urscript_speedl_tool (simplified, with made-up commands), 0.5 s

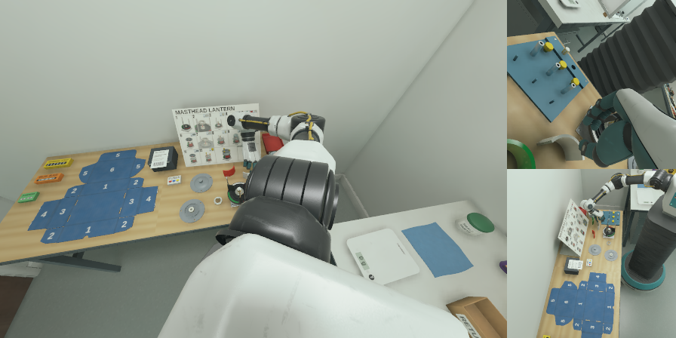R -11 659 484, -17 98 -14, 37 -7 -93, 21, tips 15 29 124, 23 65 125, 6 65 125, -10 41 66, -21 39 59. Base. Head -69 54. Camera 1553, 0 81 59, 100 0 0

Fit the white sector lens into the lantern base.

speedl(in_tool([0.014, -0.006, 0.074, 0.00, 0.00, 0.00]), a=5)
rq_move(200)
set_thumb([0.000, 0.000, 0.000])
set_index([0.000, 0.000, 0.000])
set_middle([0.000, 0.000, 0.000])
set_ring([0.000, 0.000, 0.000])
set_little([0.000, 0.000, 0.000])
set_base([0.000, 0.000, 0.000])
set_head([0.00, 0.00])
